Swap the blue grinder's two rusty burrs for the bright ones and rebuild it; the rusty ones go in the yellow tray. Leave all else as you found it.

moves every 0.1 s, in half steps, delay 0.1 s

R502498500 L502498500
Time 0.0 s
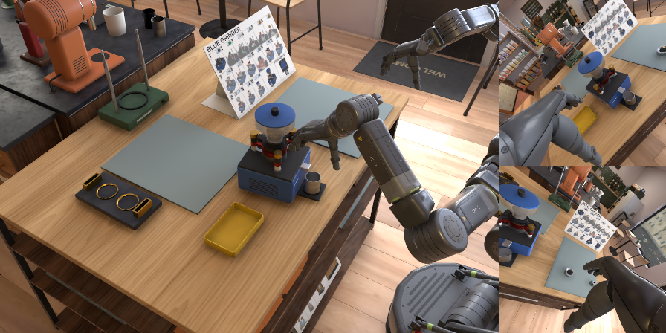C544 R609704555500600500432500573096t515488623i521606624m504606625r487607622l472604602e687676586 L539711479500600500568500427096t515512623i521394624m504394625r487393622l472396602e591702405

R504492500 L504490500
R506478498e502482494 L506476498e506478496
R506458498500500502500e505464490 L506458498500500502500e509454491
R506442498e507450485 L506442498e513434491
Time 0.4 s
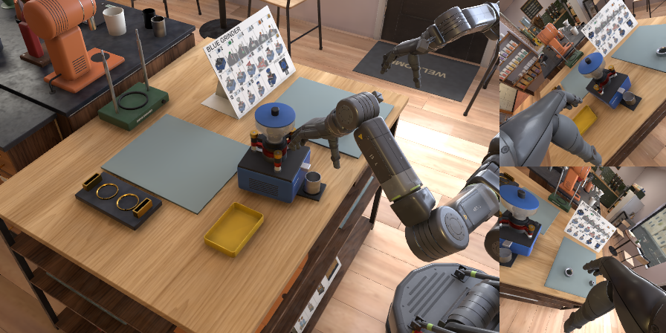C544 R610702555500600500432500573096t515488623i521606624m504606625r487607622l472604602e687675585 L540708478500600500568500427096t515512623i521394624m504394625r487393622l472396602e591701405

R506438498e505450484 L506438500e514428495
R504446500e503454486 L504444502e512434495
R500454502e503456488 L500452502e510442495
R500460504e503458490 L498458502e508448495
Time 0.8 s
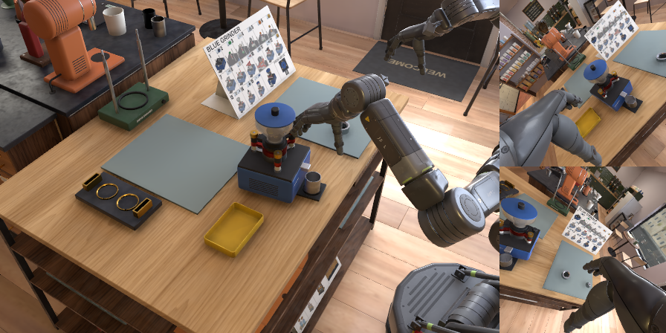C544 R610690554500600500432500573096t515488623i521606624m504606625r487607622l472604602e688665583 L540697478500600500568500427096t515512623i521394624m504394625r487393622l472396602e594687403

R500460504e501460490 L500458502e506450498
R500462504e501462492 L500460504e504452498
R500468504500500500500e500464494 L500466504500500500500e502458496
Re498474498 Le500472496
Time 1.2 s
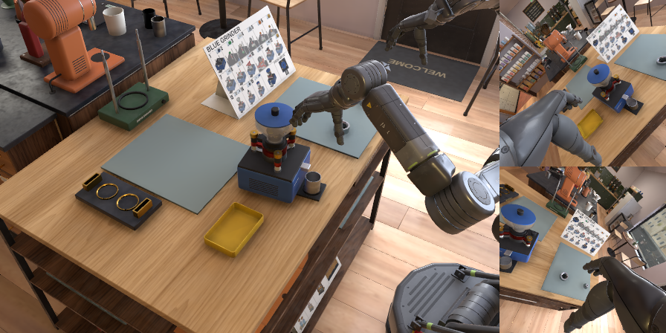C544 R610683554500600500432500573096t515488623i521606624m504606625r487607622l472604602e689657581 L540689478500600500568500427096t515512623i521394624m504394625r487393622l472396602e596676403

hold
hold
R502498502
hold
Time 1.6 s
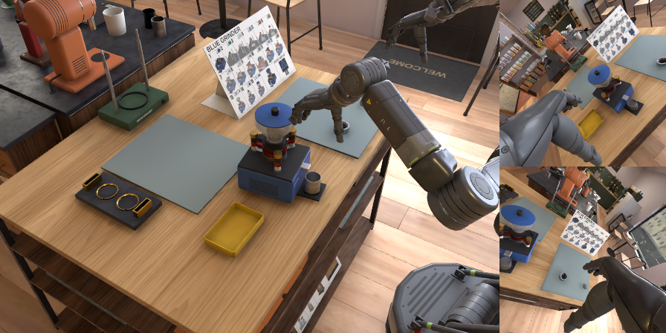C544 R609682555500600500432500573096t515488623i521606624m504606625r487607622l472604602e689654582 L539688478500600500568500427096t515512623i521394624m504394625r487393622l472396602e596672402

hold
hold
R502498498498500500500
R500500494492500503500
R497504486486502505500e502498500
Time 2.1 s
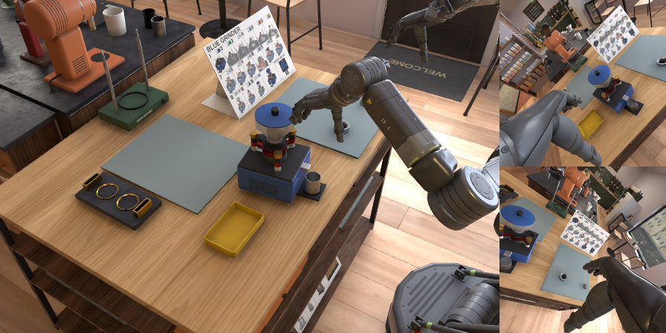C544 R610682555500600500432500573096t515488623i521606624m504606625r487607622l472604602e690654582 L539688478500600500568500427096t515512623i521394624m504394625r487393622l472396602e596672402

R497506480480504507500e506496502
R496506470472504508500e506496502
R495506462465506510500e508498505
R495506454457508511500e511498507 L502498502
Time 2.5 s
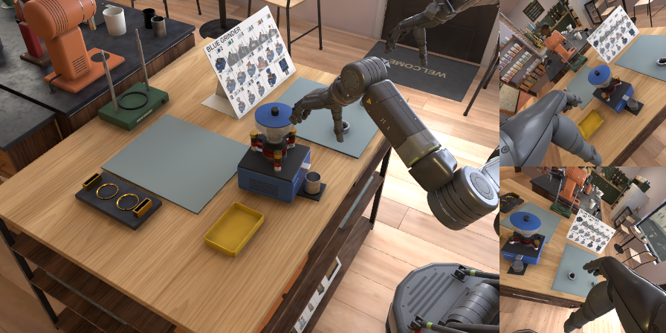C544 R608683549495599484433509574096t515488623i521606624m504606625r487607622l472604602e691654583 L539688478500600500568500427096t515512623i521394624m504394625r487393622l472396602e596672402

R496502446447512512500e513498509
R498496438439514510500e515500511
R498486434430520509500e517500513
R499476432422524505500e519500513
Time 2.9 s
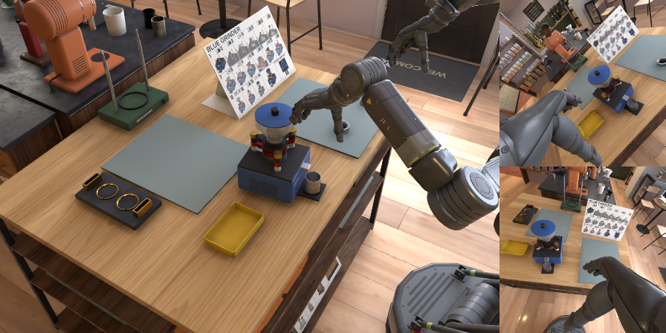C544 R606683536485586450438531572096t515488623i521606624m504606625r487607622l472604602e694654585 L539688479500600500568500427096t515512623i521394624m504394625r487393622l472396602e596672403

R500466434416530502500e521500515
R500452438408534498500e523500514
R498438444399540493500e525500516
R495426458393544485500e527502516
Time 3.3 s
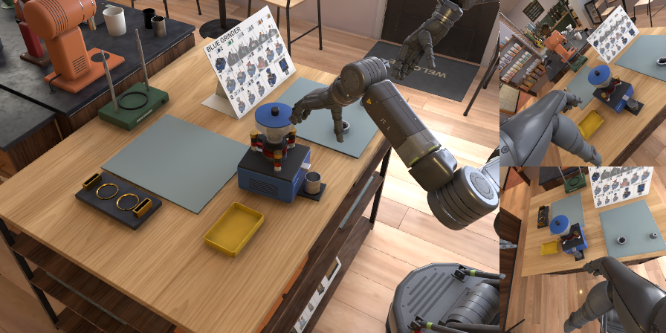C544 R605675521470545416452569554096t515488623i521606624m504606625r487607622l472604602e699654588 L539688479500600500568500427096t515512623i521394624m504394625r487393622l472396602e596672403

R492416474386546480500e527502516
R488408497378550474500e529504518
R483406521374552468500e531504520
R479410547369554461500e531504518
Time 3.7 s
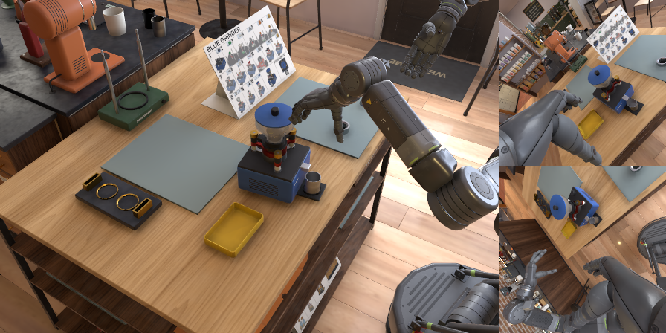C544 R602658517447490416472596507096t515488623i521606624m504606625r487607622l472604602e704654591 L539688478500600500568500427096t515512623i521394624m504394625r487393622l472396602e596672403

R477420574363552457500e533506518
R477436600359552455500
R478456624357554455500
R485476641357554457500
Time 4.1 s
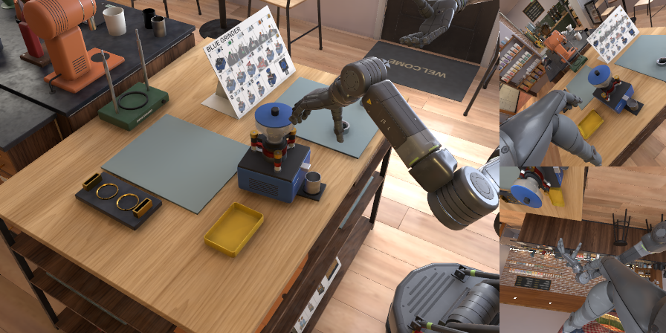C544 R596641531416455471486571431096t515488623i521606624m504606625r487607622l472604602e711655594 L539688478500600500568500427096t515512623i521394624m504394625r487393622l472396602e596672403

R494492657359556463500
R509502664366556471500
R525508669372560480500
R545514665385562488500
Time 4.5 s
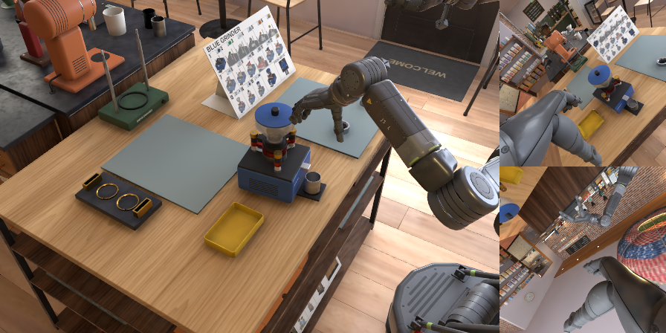C544 R594640564409485539462493408096t515488623i521606624m504606625r487607622l472604602e719656598 L539688479500600500568500427096t515512623i521394624m504394625r487393622l472396602e596672403

R563522658395564493500
R576530647401564495500e545506509
R587540630407564494500e544502505
R596548612413562494500e544502503
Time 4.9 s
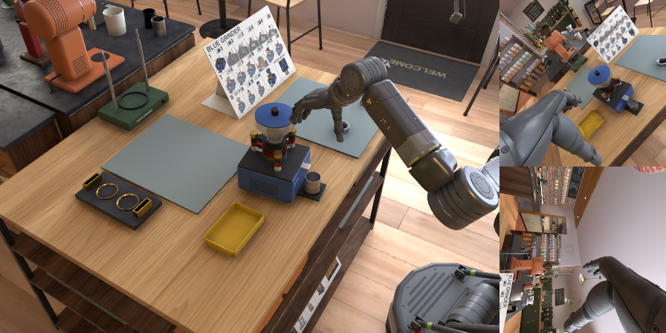C544 R607648599437539567427440467096t515488623i521606624m504606625r487607622l472604602e730658601 L539688479500600500568500427096t515512623i521394624m504394625r487393622l472396602e596672402

R602558589419560493500e540508505
R605562571423558493500e538508503
R604562553429556493500
R601560537437552490500
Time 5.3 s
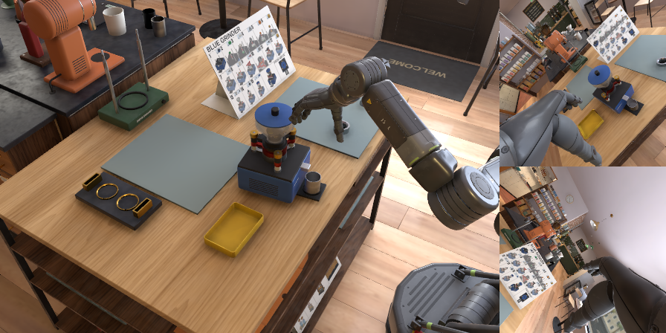C544 R628661616465576554425443532096t515488623i521606624m504606625r487607622l472604602e738660602 L539688479500600500568500427096t515512623i521394624m504394625r487393622l472396602e596672402

R598556522443548490500
R593550510449544487500
R586544502453540487500
R580536499459534487500
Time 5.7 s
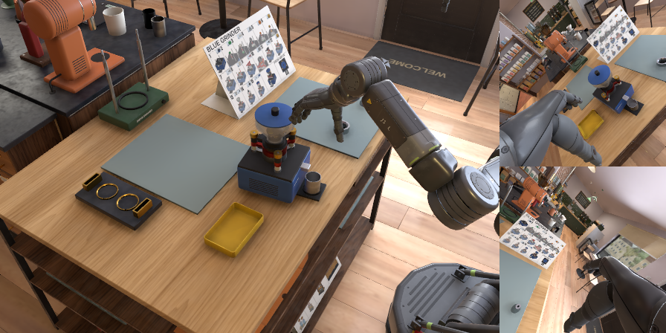C544 R645672619482593532437464569096t515488623i521606624m504606625r487607622l472604602e743662602 L539688479500600500568500427096t515512623i521394624m504394625r487393622l472396602e596672402

R570530495467530488500
R562524492473526490500
R551518491477520489500
R542512491481516491500
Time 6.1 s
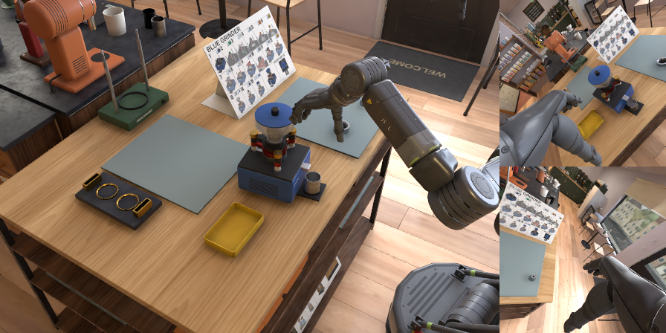C544 R660679617494599511452488587096t515488623i521606624m504606625r487607622l472604602e748663602 L540688479500600500568500427096t515512623i521394624m504394625r487393622l472396602e596672402

R532508494485512493500
R520506497492508495500
R510502499
hold
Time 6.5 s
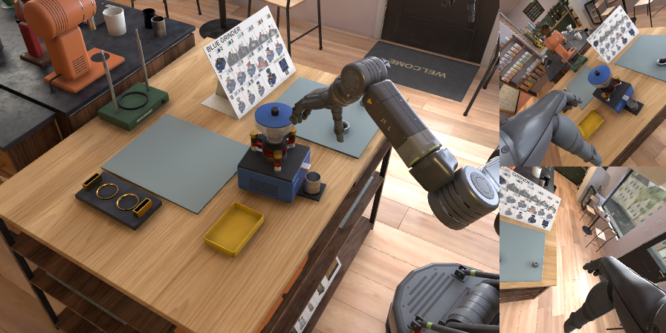C544 R667681615500600501460499591096t515488623i521606624m504606625r487607622l472604602e750664602 L540688478500600500568500427096t515512623i521394624m504394625r487393622l472396602e596672402

hold
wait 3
R502498504
hold
hold
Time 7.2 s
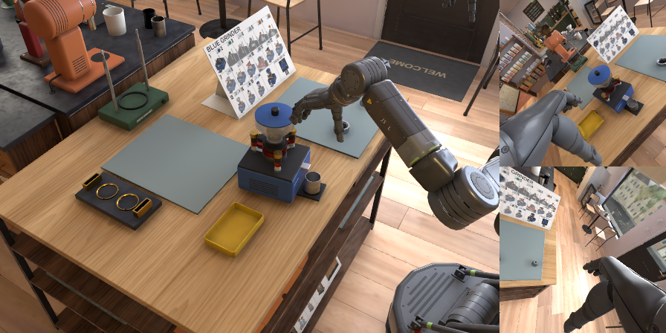C544 R667681615500600501460500592096t515488623i521606624m504606625r487607622l472604602e750664602 L539688478500600500568500427096t515512623i521394624m504394625r487393622l472396602e596672402

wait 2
B502504502
B505511505
R498500500 B508520509
B511527513
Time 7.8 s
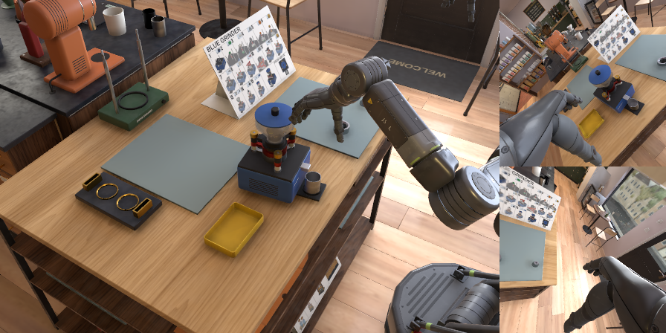C544 R664681614500600500459500591096t515488623i521606624m504606625r487607622l472604602e744664601 L538687476499600500569500428096t515512623i521394624m504394625r487393622l472396602e592672399

B514535517
B517542521
B519548523
B521553525
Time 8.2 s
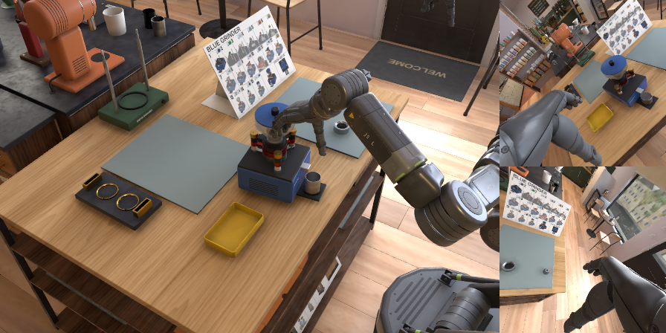C544 R645681607500600501455500589096t515488623i521606624m504606625r487607622l472604602e727664598 L525688464500600500572500431096t515512623i521394624m504394625r487393622l472396602e584673391

B523557527
B524559529
B525563530
B525564530
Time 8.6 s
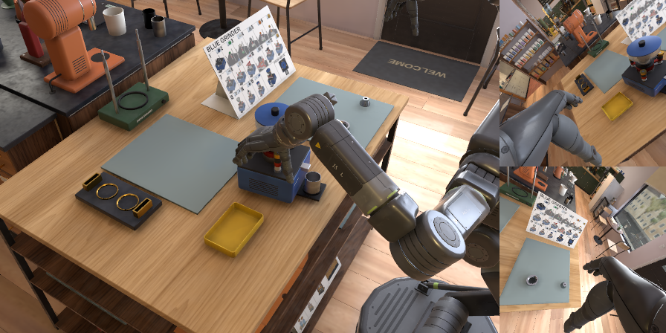C544 R611682593500600500448500585096t515488623i521606624m504606625r487607622l472604602e695664591 L503688441500600500577500437096t515512623i521394624m504394625r487393622l472396602e569672372

B525564531
B524563531
B524560529
B523556527
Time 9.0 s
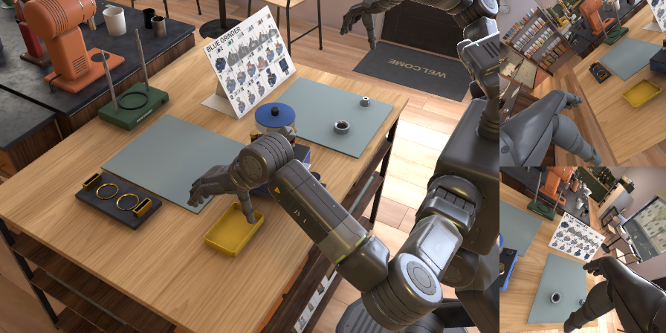C544 R575682573500600501440500580096t515488623i521606624m504606625r487607622l472604602e658664579 L481688412500600500583500444096t515512623i521394624m504394625r487393622l472396602e553672350

B521552525
B518547522
B517542520
B514534517
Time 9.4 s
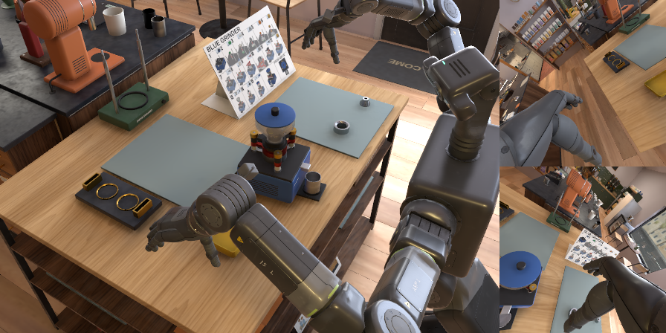C544 R546682555500600501434500575096t515488623i521606624m504606625r487607622l472604602e629664567 L464688386500600500587500450096t515512623i521394624m504394625r487393622l472396602e541672330

B511527513
R506500504498500500500 B508519509
B505511505
hold
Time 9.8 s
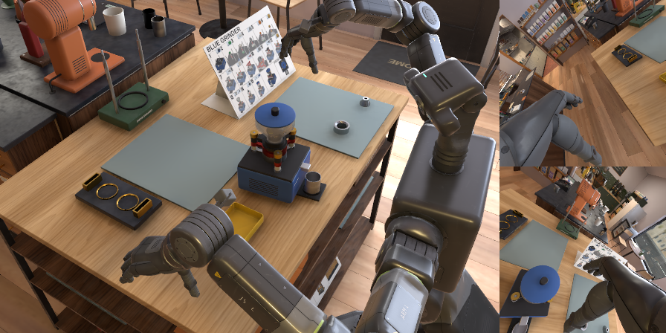C544 R530682543501600500431500573096t515488623i521606624m504606625r487607622l472604602e613664559 L456688371500600500589500454096t515512623i521394624m504394625r487393622l472396602e535672319

hold
hold
hold
hold
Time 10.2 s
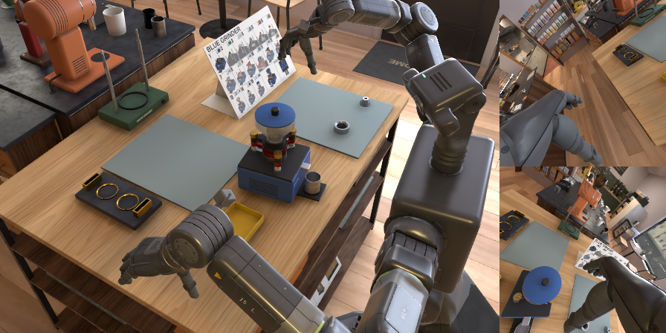C544 R531682543500600500431500573096t515488623i521606624m504606625r487607622l472604602e613664559 L457687372500600500589500454096t515512623i521394624m504394625r487393622l472396602e535672319

hold
hold
hold
R502498504
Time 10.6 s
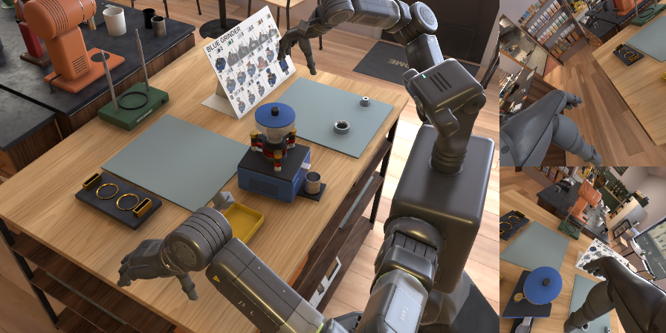C544 R530682542500600500431500573096t515488623i521606624m504606625r487607622l472604602e612664558 L456688371500600500589500454096t515512623i521394624m504394625r487393622l472396602e535672319

hold
hold
R488520497500496500500t500504501i500496501m500496500r500496500l500497502
R473544492500494500500t500510501i500490501m500490500r500490500l500493504
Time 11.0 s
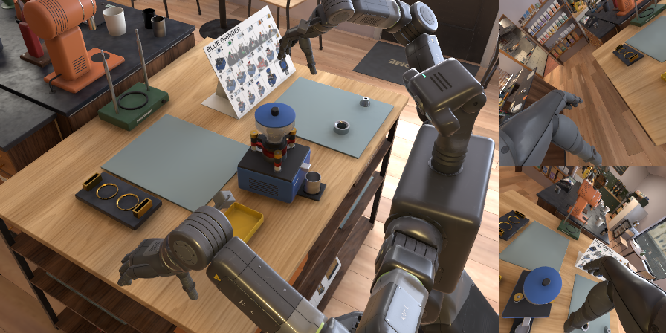C544 R530681543500600500431500573096t515488623i521606624m504606625r487607622l472604602e612664558 L456688371500600500589500454096t515512623i521394624m504394625r487393622l472396602e535672319

R459568487500490500500t500511501i500488501m500488500r500488500l500491504
R451576483500490500500t500513500i500488500m500488500r500488500l501491504
R451578483500488500500t500512500i500489500m500488500r500488500l501492503
R457570485500490502500t500512500i500489500m500488500r500488500l500491502e472518502
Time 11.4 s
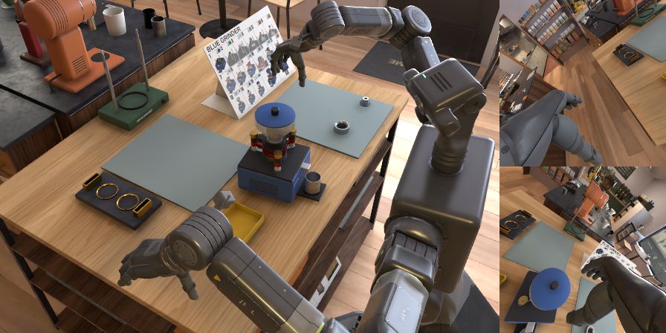C544 R522695539501600500427500568073t515503624i521590626m504592625r488592622l472594607e606669560 L456688371500600500589500454096t515512623i521394624m504394625r487393622l472396602e535672319

R467556488498492502500t500513500i500489500m500488500r500488500l500488501
R477538491498494502500t500512500i500489500m500488500r500488500l500487500
R488520497t500504500i500498500m500499500r500495500l500494500
R496506500t501521496i500489498m500494499r500496500l500496500
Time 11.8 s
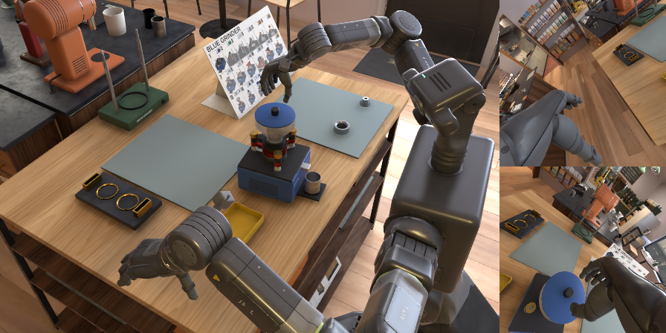C544 R516704537500600500423500564046t515517624i521577626m504578625r488578622l473580609e603671560 L456688371500600500589500454096t515512623i521394624m504394625r487393622l472396602e535672319

Rt500501500i500497500m500496500r500498500l500498500
Rt500508498i500493499m500495499
Rt499493501i500502500m500499500
Ri500502500
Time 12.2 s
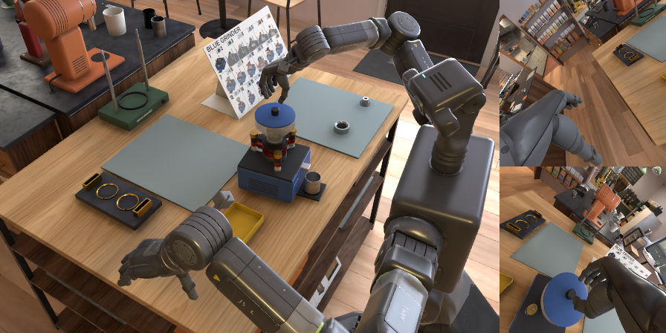C544 R515705537500600500423500564030t515526623i521570625m504572625r488574622l472576609e603671560 L456688371500600500589500454096t515512623i521394624m504394625r487393622l472396602e535672319

R502502502
R502518502
R504536504
R504548504
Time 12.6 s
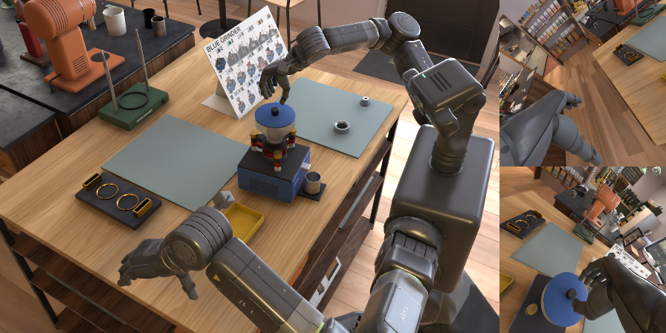C544 R515708537500600500423500564036t514521624i521573625m504573625r488574622l472576609e603673561 L456688371500600500589500454096t515512623i521394624m504394625r487393622l472396602e535672319

R502548502
R502540502
R502528502
R502514502
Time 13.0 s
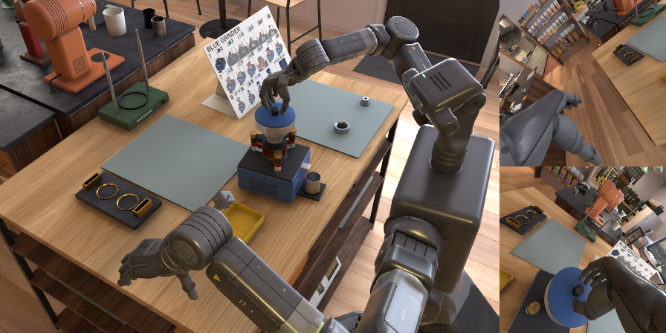C544 R515716537500600500423500564036t514521624i521573625m504573625r488574622l472576609e603676562 L456688371500600500589500454096t515512623i521394624m504394625r487393622l472396602e535672319

hold
hold
R500500502500498500500t501502500i500498500m500498500r500497500l500497500
Rt501504500i500496500m500496500r500495500l500495500
Rm500496500r500495500l500495500
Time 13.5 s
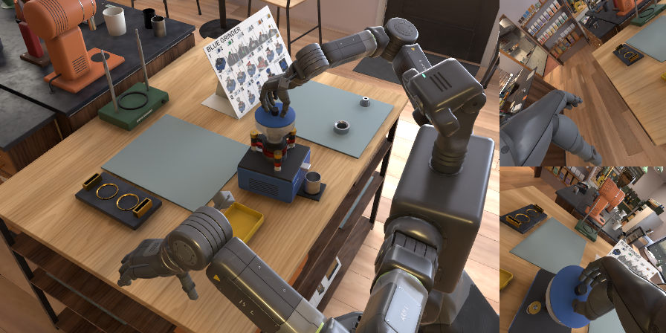C544 R515718537500600500423500563036t515522624i521572625m504572625r488573622l472575609e603677562 L456688371500600500589500454096t515512623i521394624m504394625r487393622l472396602e535672319

R502500502t500503500i500496500m500496500r500495500l500495500
Rt500503500i500496500m500496500r500495500l500495500
Ri500496500m500496500r500495500l500495500
Rt500503500i500496500m500496500r500495500l500495500
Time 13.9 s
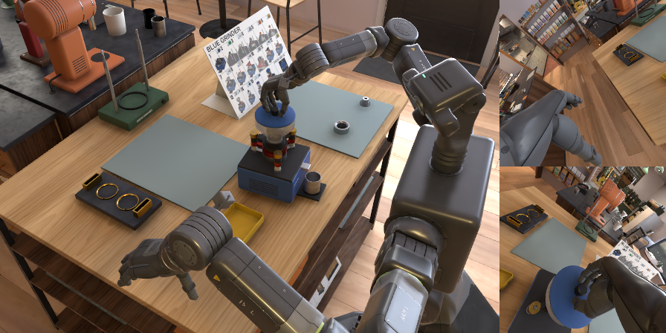C544 R515718537500600500422500563026t515526624i521567625m504566625r488565622l472567609e603677562 L456688371500600500589500454096t515512623i521394624m504394625r487393622l472396602e535672319

Rt500503500i500496500m500496500r500495500l500495500
Rt500504500i500496500m500496500r500495500l500495500
R502498502t500504500i500496500m500501500r500496500l500496500
R502488502t500504500i500501500m500501500r500497500e500490496
